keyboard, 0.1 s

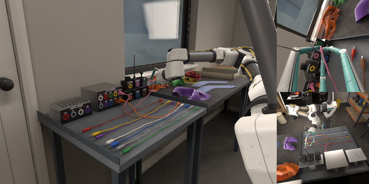R 80 237 1115, -31 36 88, 12 93 -34, 5, tips 0 -18 199, 4 2 199, -5 2 199. Base. Camera 357, 0 26 97, 100 0 0

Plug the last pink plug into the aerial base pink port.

> a7 f2 s2 q4 z3
